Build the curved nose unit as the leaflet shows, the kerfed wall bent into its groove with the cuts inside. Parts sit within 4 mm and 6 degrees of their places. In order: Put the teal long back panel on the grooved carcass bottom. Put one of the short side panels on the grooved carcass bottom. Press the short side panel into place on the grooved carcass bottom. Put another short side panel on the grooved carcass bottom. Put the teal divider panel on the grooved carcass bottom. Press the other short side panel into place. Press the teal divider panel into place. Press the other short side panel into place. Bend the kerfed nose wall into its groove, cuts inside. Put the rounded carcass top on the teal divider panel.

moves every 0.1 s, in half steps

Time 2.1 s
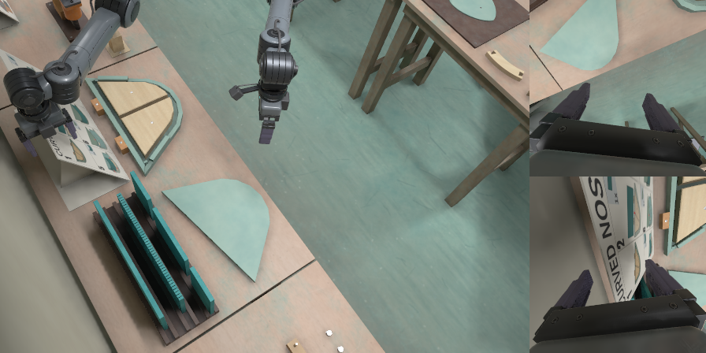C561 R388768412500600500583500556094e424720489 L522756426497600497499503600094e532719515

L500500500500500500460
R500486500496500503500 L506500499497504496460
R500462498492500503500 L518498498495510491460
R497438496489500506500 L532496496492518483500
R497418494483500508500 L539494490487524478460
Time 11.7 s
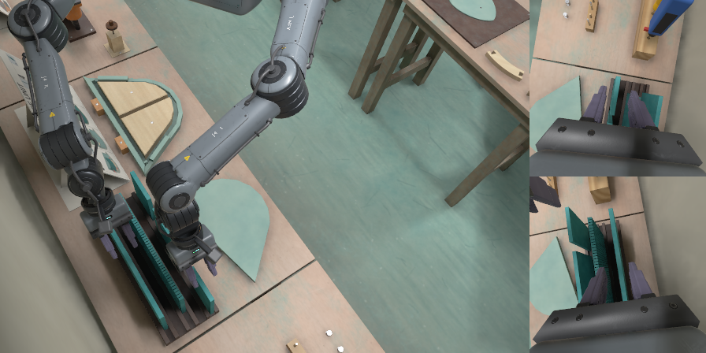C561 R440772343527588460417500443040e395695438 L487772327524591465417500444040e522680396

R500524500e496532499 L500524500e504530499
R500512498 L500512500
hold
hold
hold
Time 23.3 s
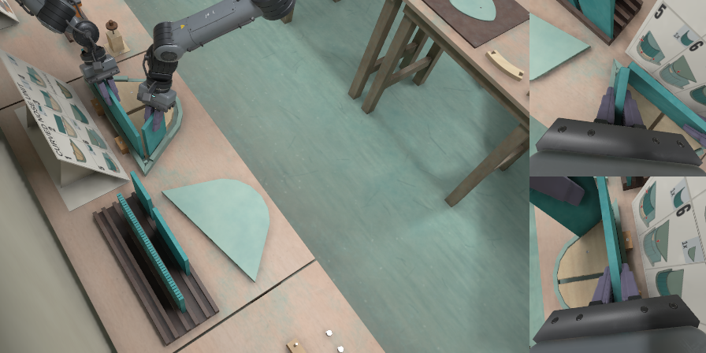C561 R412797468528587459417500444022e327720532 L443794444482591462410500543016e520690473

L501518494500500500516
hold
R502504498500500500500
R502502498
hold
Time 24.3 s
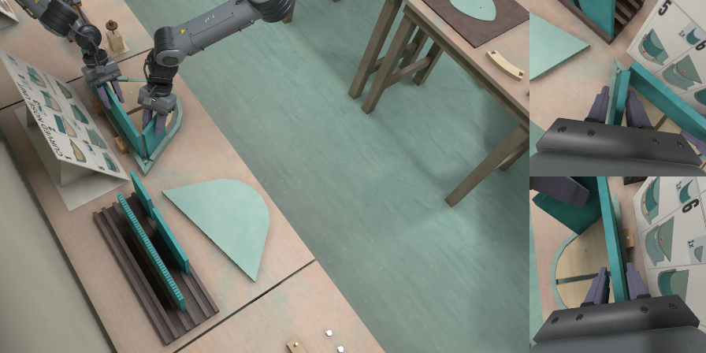C561 R413799468527588461417500444032e329720531 L443796444482591462410500543032e519691473

hold
R500502500
hold
hold
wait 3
R505492503 L500484502
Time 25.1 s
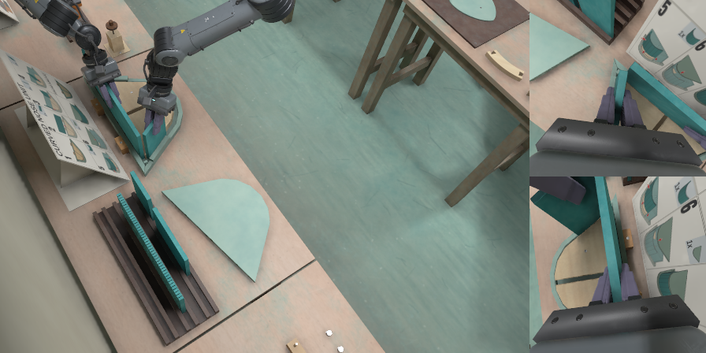C561 R412799468527588460417500444016e328720531 L443796444482590462410500543016e519691473

R508482503500498498500 L501470504
R514480496 L500462502498500502500
R518486487 L500462502
R520492485 L503464504
R518492487 L505468503
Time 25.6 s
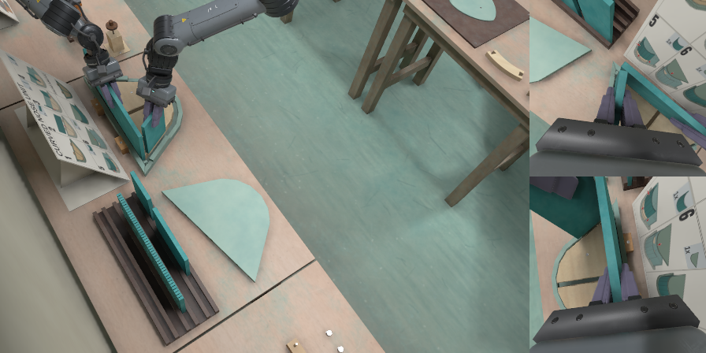C561 R414797466525588460417498444016e330720528 L443786445481590461410500543016e522686473

R513494492 L502480500498500500500
R510498499
R505502505499498494500 L500500502
R503506508497498492500
R503508510497498492500
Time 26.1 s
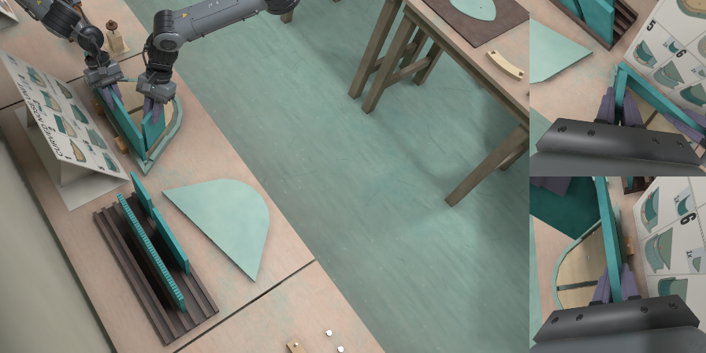C561 R415798465527586458417498444016e330721529 L443784445481590460410500543016e523685473

R503508510499498494500
R503506508
R505502505501498496516
hold
R507496505
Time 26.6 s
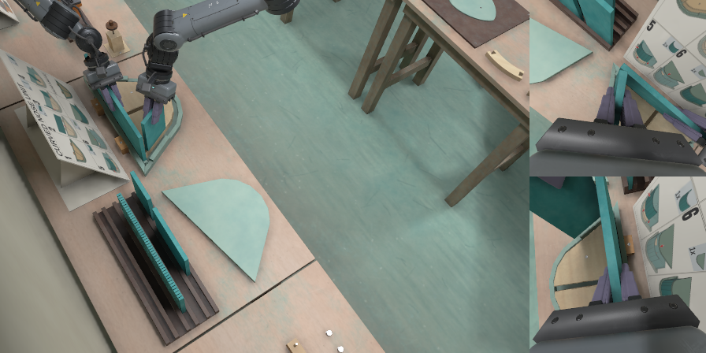C561 R414800465529585456417499444016e329722532 L443784445481590460410500543016e523685473

hold
hold
R498498500502500500500
hold
hold
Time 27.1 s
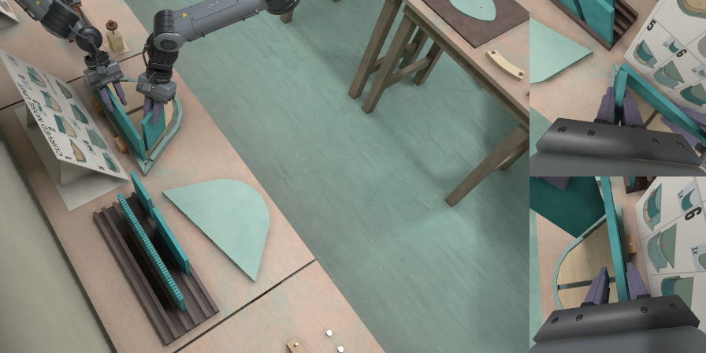C561 R415799466530585457418500443032e329721531 L443784445481590460410500543016e523685473

hold
L500514498
L498530498
L498536498e488518500
L497530496e488514500
L499524494e492510499
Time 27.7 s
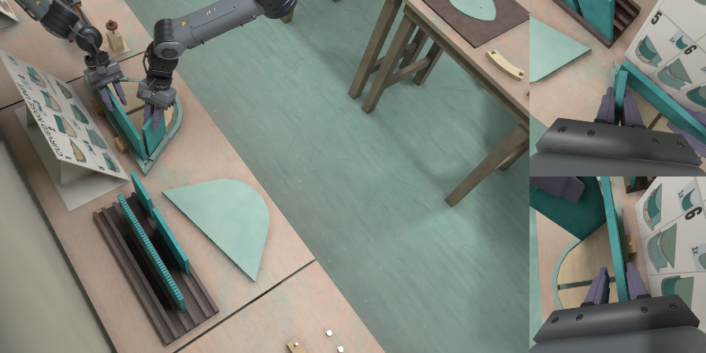C561 R415799466530585457418500443032e329722531 L443791444481590460410500543016e521688473

L497520494500500500516
hold
hold
hold
hold
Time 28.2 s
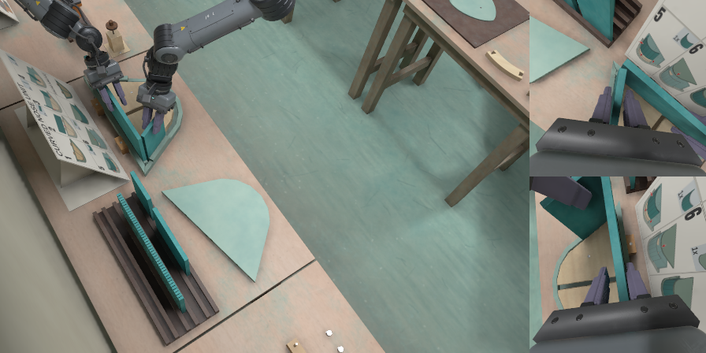C561 R415799466530585457418500443032e329722531 L443793443481590460410500543024e519690473

hold
hold
hold
hold
hold
